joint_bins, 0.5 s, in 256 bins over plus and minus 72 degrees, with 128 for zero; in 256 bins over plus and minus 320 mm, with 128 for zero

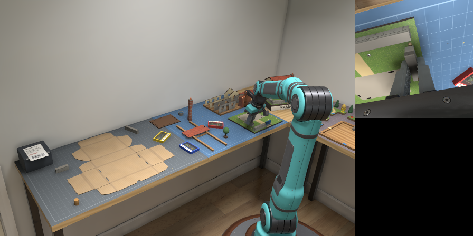R joints 34 -10 123 10 55 -39, 503 -264 45, 26 0 -97, 1 100 0, 13. Base. Camera -553 1078 942, 69 -55 -47, -61 -79 3

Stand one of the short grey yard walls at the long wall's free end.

128 128 128 129 128 126 18 128 128 128
